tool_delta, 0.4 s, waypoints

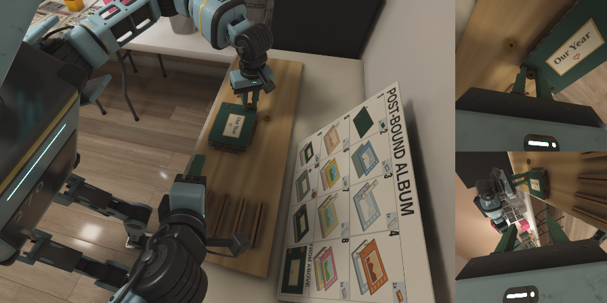R -68 416 241, 6 41 91, -10 91 -40, 60. L 48 557 573, -1 100 1, -97 -1 -25, 20. Camera 1436, -3 81 58, 100 4 0

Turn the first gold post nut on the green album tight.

R500500500 L500500501500500595480
